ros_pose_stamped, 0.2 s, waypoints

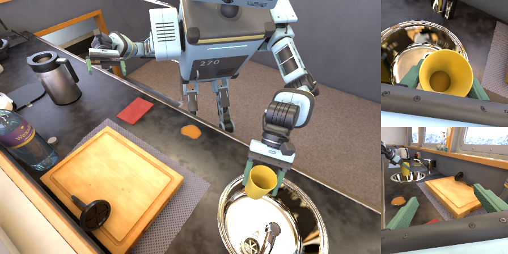R 214 -485 1024, 98 19 -7, 20 -94 28, 110. L 714 -51 927, 60 -36 -71, -52 -85 -1, 71. Camera 894 -286 1451, -63 12 -77, 18 98 0
right_pose: {position: {x: 0.2143, y: -0.4853, z: 1.0240}, orientation: {x: 0.710, y: 0.172, z: 0.682, w: 0.031}}
right_gripper: {position: 0.1100}
left_pose: {position: {x: 0.7142, y: -0.0515, z: 0.9272}, orientation: {x: 0.891, y: -0.252, z: 0.365, w: 0.099}}
left_gripper: {position: 0.0713}

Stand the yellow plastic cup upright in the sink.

right_pose: {position: {x: 0.2144, y: -0.4855, z: 1.0229}, orientation: {x: 0.711, y: 0.171, z: 0.681, w: 0.027}}
left_pose: {position: {x: 0.7723, y: -0.0112, z: 0.8772}, orientation: {x: 0.903, y: -0.195, z: 0.376, w: 0.072}}
left_gripper: {position: 0.0664}
